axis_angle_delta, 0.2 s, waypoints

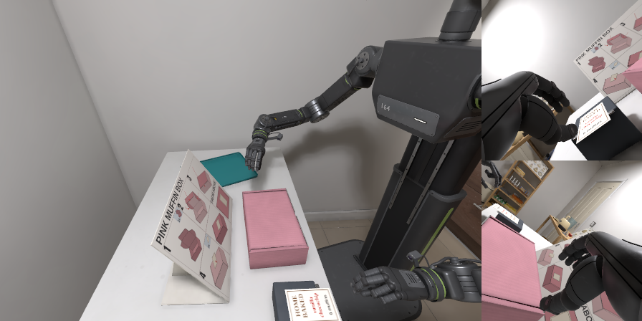R 504 -189 187, 25 43 -86, 44 74 50, 58, tips 12 4 105, 18 75 105, 3 75 105, -11 75 102, -23 76 91. L 411 279 134, 72 -17 -67, -65 16 -74, 26, tips 13 -20 104, 20 -59 105, 5 -59 105, -8 -34 56, -18 -33 50. Base. Camera 722 469 661, -19 -82 -54, -97 25 -4

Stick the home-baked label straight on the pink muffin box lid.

right gripper: 5.8; thumb: 0.0 0.1 0.0; index: 0.0 0.0 0.0; middle: 0.0 0.0 0.0; ring: 0.0 0.0 0.0
left position: 1.1 -0.1 -2.1; rotation: -0.25 -0.97 0.00 5.0; gripper: 2.6; thumb: 0.0 0.0 0.0; index: 0.0 0.0 0.0; middle: 0.0 0.0 0.0; ring: 0.0 -0.1 0.0; little: 0.0 0.0 0.0
base: 0.0 0.0 0.0
